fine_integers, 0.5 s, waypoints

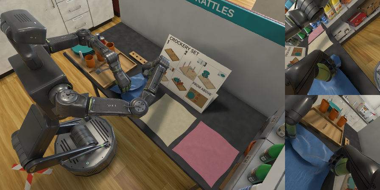R 540 -186 853, -1 1 -100, 0 100 1, 0, tips 15 40 123, 21 54 125, 4 54 125, -13 50 122, -27 52 109. L 349 -180 852, -1 0 -100, -1 100 0, 0, tips 17 -41 122, 21 -56 123, 4 -47 125, -13 -48 122, -27 -50 109. Base. Camera 21 -759 1753, 37 44 -82, 76 -65 0
54048,-18594,85279,-76,-31335,-91,0,1516,4034,12291,2095,5427,12481,372,5390,12455,-1258,5007,12180,-2742,5199,10946,34932,-17998,85205,194,-31313,13,0,1688,-4053,12198,2069,-5599,12334,419,-4737,12534,-1266,-4794,12192,-2719,-4954,10922,0,0,0

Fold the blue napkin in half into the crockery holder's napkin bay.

54038,-18611,87386,-85,-31325,-93,11,1651,4597,12066,2055,4937,12296,385,5229,12382,-1258,5000,12181,-2732,5195,10946,35003,-18063,87332,211,-31307,17,0,1569,-4330,12102,2068,-5595,12354,405,-4402,12395,-1265,-4850,12190,-2706,-4953,10922,0,8,1
